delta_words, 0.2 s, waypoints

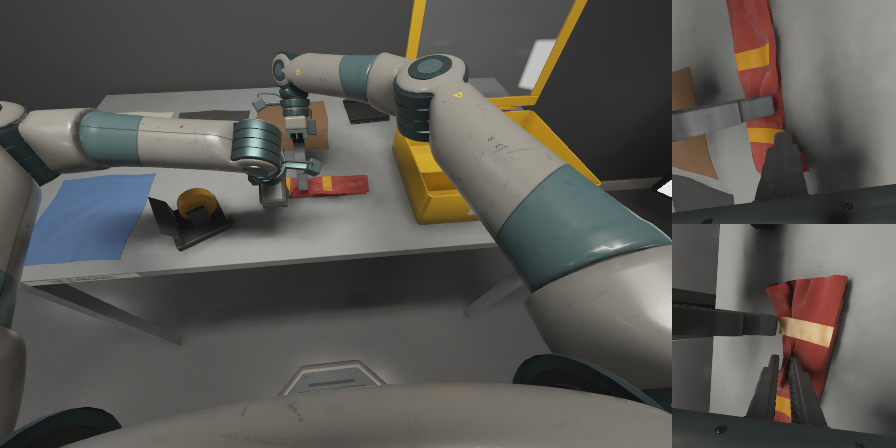R -85 498 480, 5 85 -53, -8 53 84, 14. L -131 491 444, -4 89 45, 9 45 -89, 0. Base. Head -6 54. Camera 1383, 0 82 58, 100 0 0

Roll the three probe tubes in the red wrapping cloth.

R up 3 near 5 tipaway 0 open 9 L up 10 away 1 tipaway 1 B500500500
